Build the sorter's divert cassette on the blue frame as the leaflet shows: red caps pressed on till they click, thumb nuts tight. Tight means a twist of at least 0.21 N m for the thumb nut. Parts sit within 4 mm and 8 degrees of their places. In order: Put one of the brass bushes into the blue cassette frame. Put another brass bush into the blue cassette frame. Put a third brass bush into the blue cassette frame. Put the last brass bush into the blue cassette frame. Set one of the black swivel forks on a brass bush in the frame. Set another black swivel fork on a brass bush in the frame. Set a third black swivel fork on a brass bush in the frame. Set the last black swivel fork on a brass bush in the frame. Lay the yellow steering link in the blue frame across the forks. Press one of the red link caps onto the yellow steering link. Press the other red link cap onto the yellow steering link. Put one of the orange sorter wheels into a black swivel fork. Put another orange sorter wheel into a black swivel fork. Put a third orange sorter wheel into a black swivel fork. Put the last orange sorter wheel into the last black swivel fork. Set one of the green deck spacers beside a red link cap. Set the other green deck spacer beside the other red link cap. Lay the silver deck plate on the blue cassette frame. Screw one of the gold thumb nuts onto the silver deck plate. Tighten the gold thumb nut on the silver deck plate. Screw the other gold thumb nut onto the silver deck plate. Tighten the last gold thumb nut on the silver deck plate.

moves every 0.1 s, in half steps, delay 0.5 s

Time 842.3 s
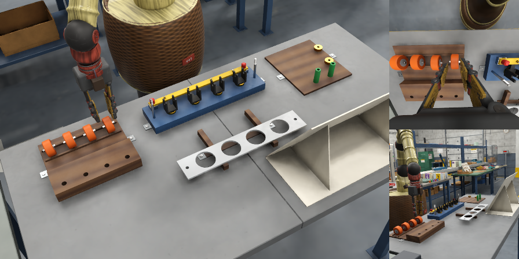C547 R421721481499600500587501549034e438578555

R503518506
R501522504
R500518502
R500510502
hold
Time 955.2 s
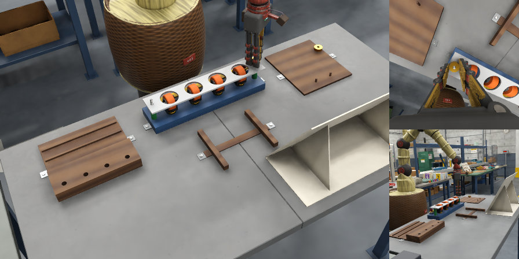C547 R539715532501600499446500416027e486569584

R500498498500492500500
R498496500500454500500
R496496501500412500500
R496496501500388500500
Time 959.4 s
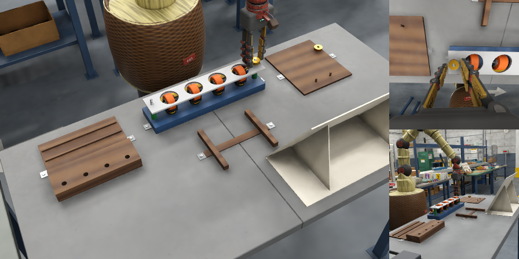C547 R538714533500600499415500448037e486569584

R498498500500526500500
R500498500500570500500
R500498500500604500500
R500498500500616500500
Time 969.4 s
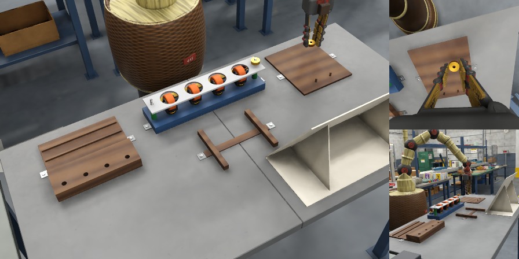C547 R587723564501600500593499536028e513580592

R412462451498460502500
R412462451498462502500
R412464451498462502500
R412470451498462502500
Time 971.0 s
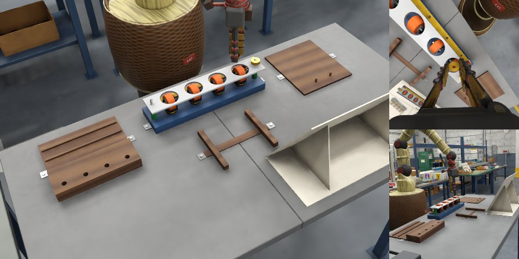C547 R518705524500600500510500599028e473564587

R414496450498460502500
R414496450498460502500
R414496450498462502500
R414496450498462502500
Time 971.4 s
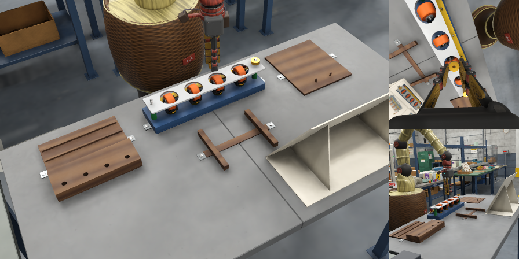C547 R500705514500600499483501599028e467564584

R414496452498462502500
R418494454498462502500
R427494458498466502500
R438496465498472502500
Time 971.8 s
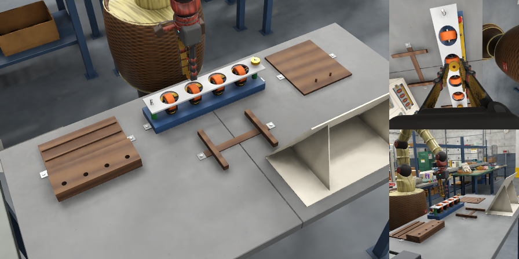C547 R483705504501600499456501590028e462565579

R454506475498478502500
R467514483498484502500
R482516491
R493514497
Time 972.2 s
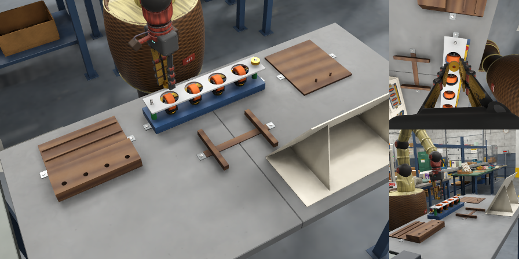C547 R466704494501600499435501576028e457566573

R498506502
hold
hold
hold
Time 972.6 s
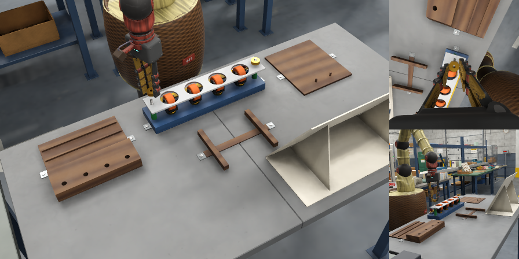C547 R457707489500600499424501565028e454568569

hold
hold
hold
R503496504
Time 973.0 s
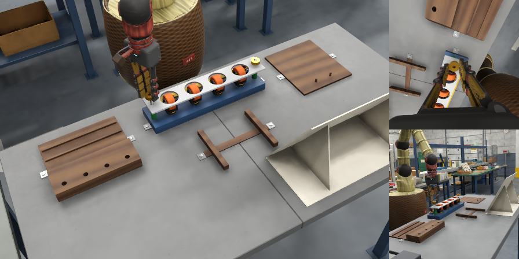C547 R457708489500600499424501565028e454569568

hold
R503496504
hold
hold
hold
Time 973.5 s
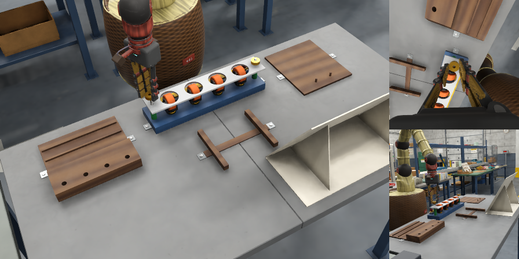C547 R457708489500600499424501566028e454569568

R501502504500500500490
R501506506
R501510506
R501508504
hold
R501500504
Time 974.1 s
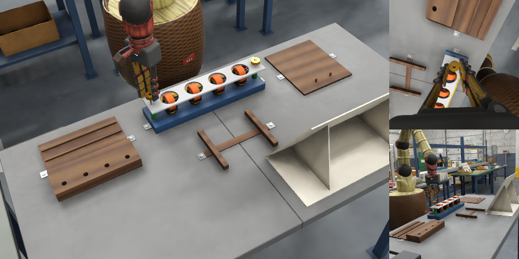C547 R457708489500600499424501566028e454569568

hold
hold
hold
hold
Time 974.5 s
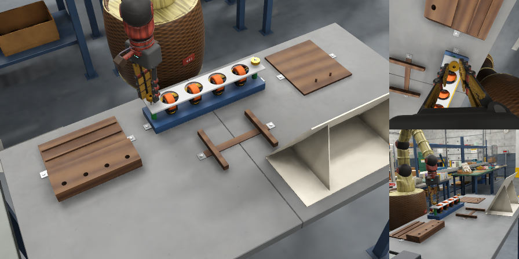C547 R457711489500600499424501566027e454570567

R501504504
R501508504
R501510504
R501508504
R501504504
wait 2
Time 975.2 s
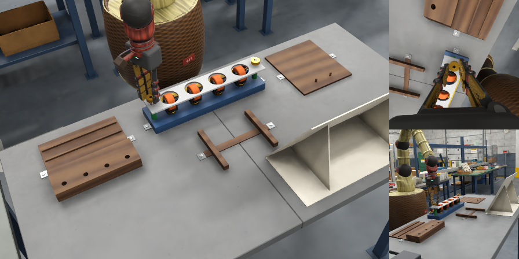C547 R457712489500600498424501566027e454570566

R501498504500514500500
R501498504500534500500
R501498504500568498500
R501498506500596498500
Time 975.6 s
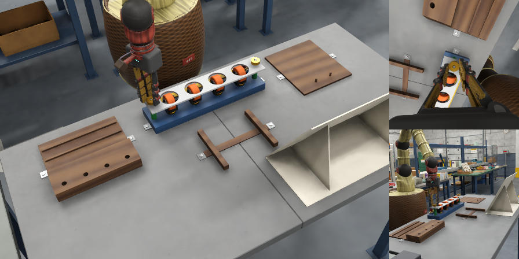C547 R457713489500600499424501566027e454571565

R501498506500612498500
R501498506500614498500
R501498506500614498500
R501498506500616498500
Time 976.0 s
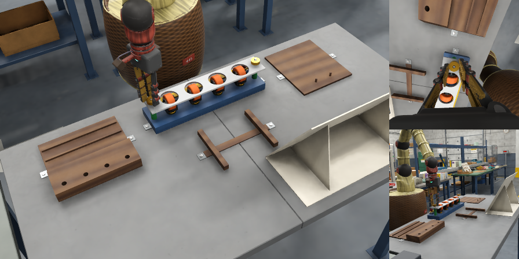C547 R457713489500600499442501581027e454571565

R501498508500616498500
R501498508500614498500
R501498508500614498500
R501498508502616498500
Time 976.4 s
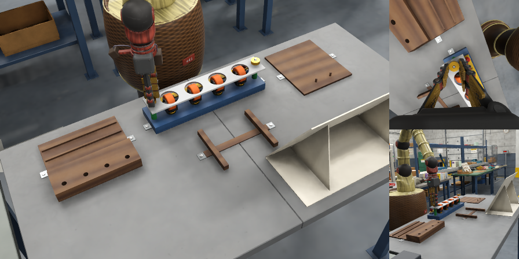C547 R457713488499600499515501599027e454571565

R501498508502616498500
R501498510502616498500
R501498510502614498500
R503498510502614498500
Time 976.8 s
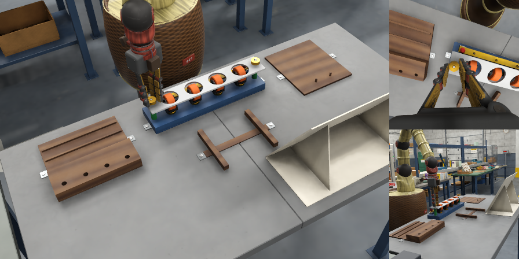C547 R457713488500600498581501558027e454571565

R503498510502614498500
R503498510500616498500
R503498510500616498500
R503498510499614496500
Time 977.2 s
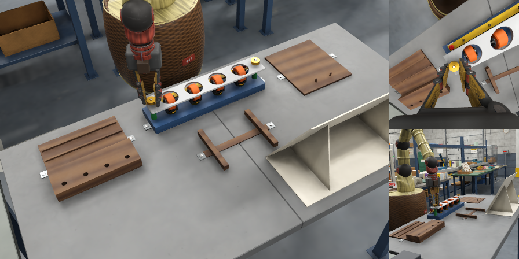C547 R457713488499600498598500482027e454571565

R505498507499614496500
R505496507499616496500
R505496507500616498500
R505496507500614498500
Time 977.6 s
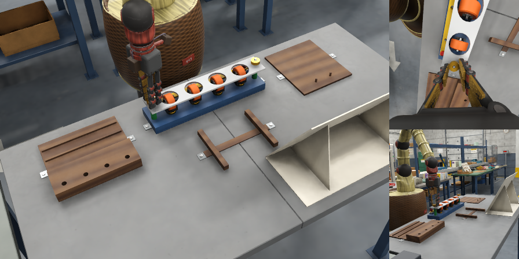C547 R457714488498600498556499417027e455571565

R505496507499614496500
R505496505499614496500
R505496505500616498500
R505496505500608498500
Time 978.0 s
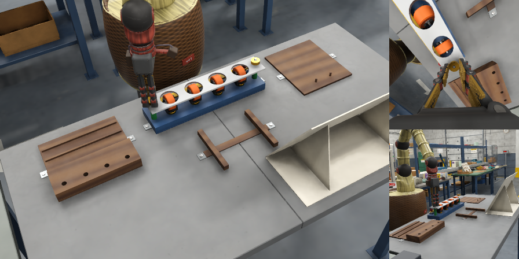C547 R456714489499600499479498402027e455571565

R505496505500570498500
R505496505500530498500
hold
hold
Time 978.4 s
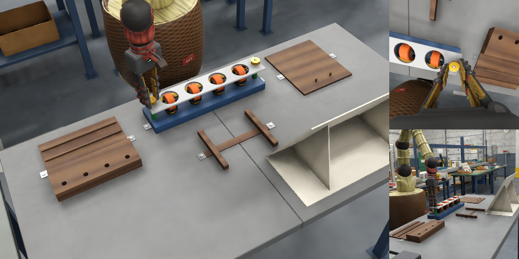C547 R457714489499600499416499446027e455571565

R503496506500500498511
hold
hold
hold
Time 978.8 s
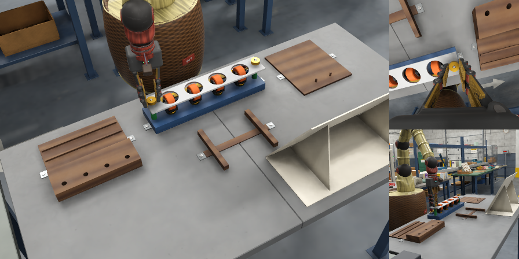C547 R457714489499600499403499475027e455571565

hold
R498498500500500500500
R498498500500498500500
R498496500500484500500
R498494500500466500500
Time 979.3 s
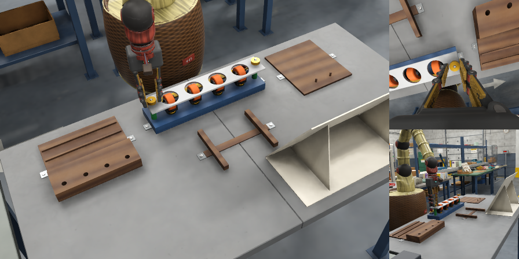C547 R457714489500600499403499475037e455571565

R498496500500432500500
R498496500500404500500
R498496502500388500500
R500496502498384500500
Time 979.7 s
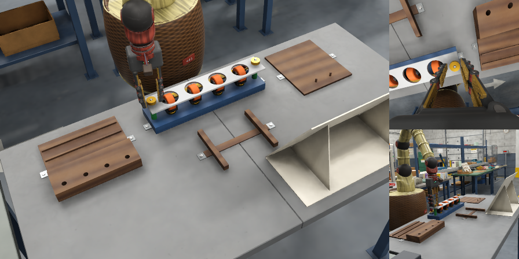C547 R457714489500600499404499471038e454571565

R501498504498384500500
R501496504500384502500
R501496504500384502500
R500496502500384500500
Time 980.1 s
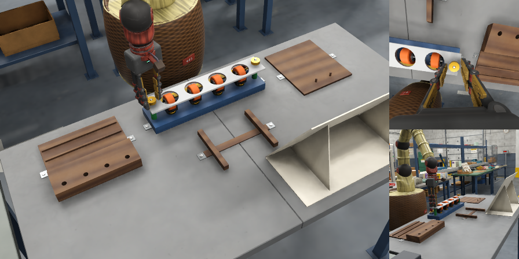C547 R457714489500600499429499429038e454571565

R498498502500384500500
R498496502500384500500
R500496502500384502500
R500496502500386502500
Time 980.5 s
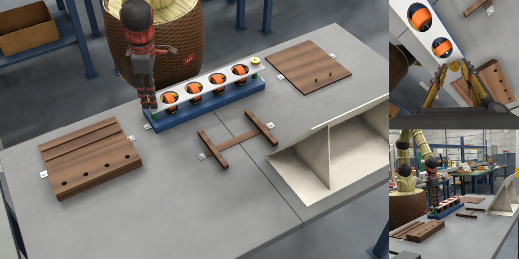C547 R457714489499600499513499401038e454571565

R501496504500386500500
R501496504500384500500
R500496502500384500500
R500498502500384500500
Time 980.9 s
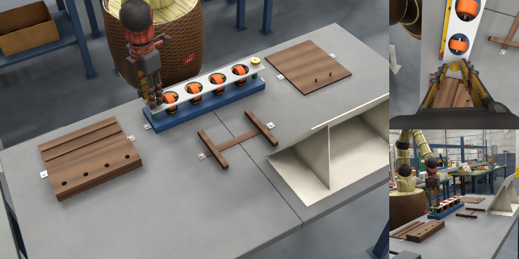C547 R457714489500600499581499442038e454571565

R500498502500384500500
R499496504498384502500
R499496504498384502500
R501496504500384500500
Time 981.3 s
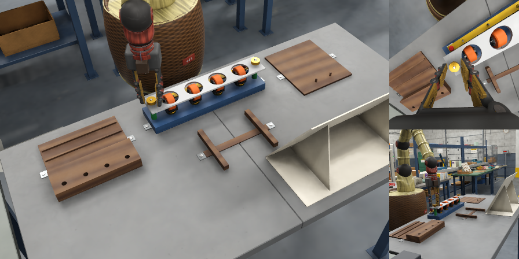C547 R457714489500600499598500519038e454571565

R500498502500384500500
R500496502500386500500
R500496502500386502500
R500496502500384502500
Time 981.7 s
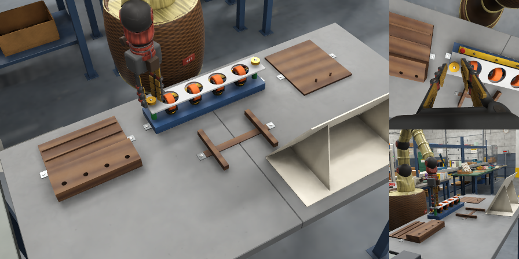C547 R457714489500600499554501584038e454571565

R501496504500384500500
R501496504500384500500
R500496502500384500500
R500498502500392500500
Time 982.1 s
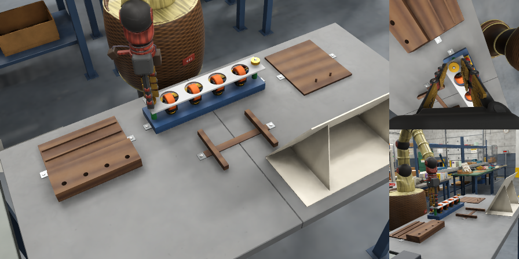C547 R457714489500600499476501597038e454571565

R500498502500430500500
R499496504498472500500
hold
R501496504500500500500
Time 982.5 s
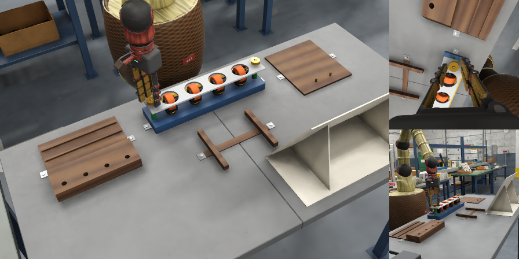C547 R457714489499600499413500549038e454571565

hold
hold
R500496502500500500479
hold
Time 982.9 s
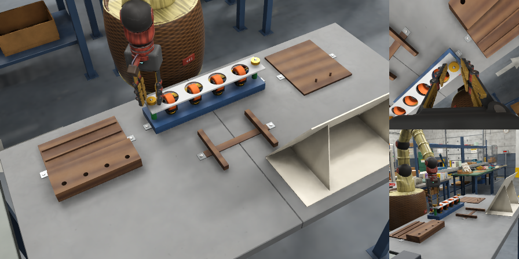C547 R457714489499600499402500520038e454571565

hold
hold
hold
hold
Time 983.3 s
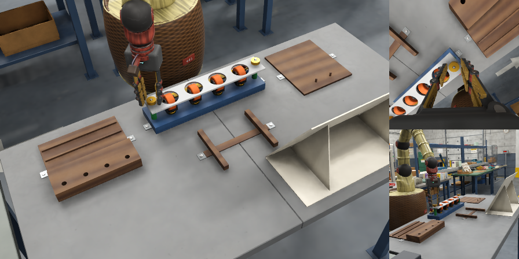C547 R457714489499600499402500520038e454571565

hold
hold
R498498502498508500500
R498498502498524500500
R498498502500552500500
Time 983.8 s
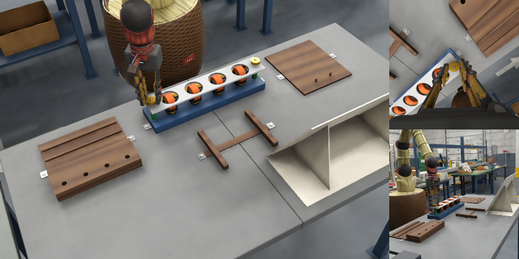C547 R457714489500600499402500520028e454571565

R496498503500584500500
R496498503500606500500
R497498505500616500500
R497498505500618500500
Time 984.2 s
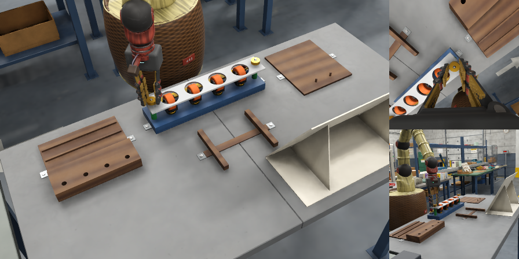C547 R457714489500600499403500523027e454571565

R497498505500618500500
R497498505500618500500
R499498504500618500500
R499498504498618500500
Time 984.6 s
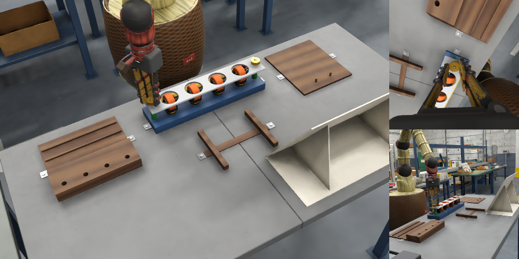C547 R457714488500600499432500574027e454571565

R499498506498616500500
R499498506500616500500
R499498506500618500500
R499498506500618500500
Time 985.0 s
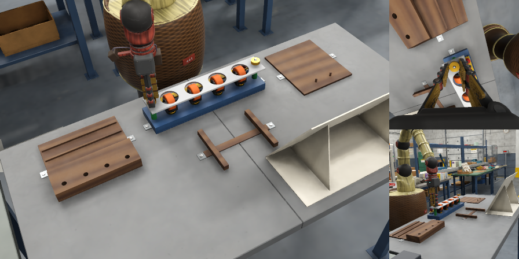C547 R457714488500600499508501600027e454571565

R499498504500618498500
R499498504500618498500
R501498504500618498500
R501498504500616500500
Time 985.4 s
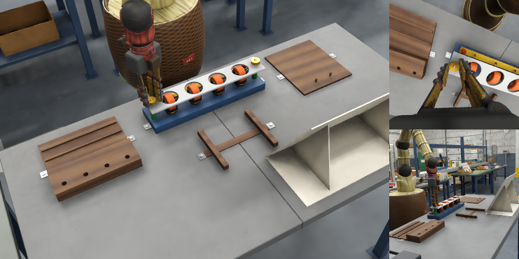C547 R457714488500600499578501563027e454571565

R501498504500616498500
R501498504500616498500
R501498504500616498500
R501498504500616500500
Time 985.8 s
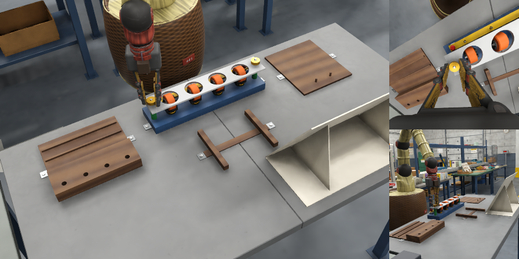C547 R457714488500600499600500496027e454571565

R500498502500616500500
R500498502498616498500
R500498502498616498500
R498498502500616500500
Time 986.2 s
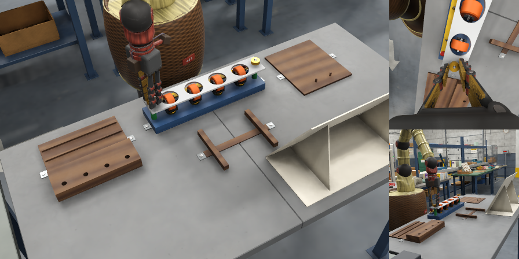C547 R457714489500600499558499418027e454571565

R498496502500616500500
R498496502500616500500
R498496502500616500500
R498496502498592500500
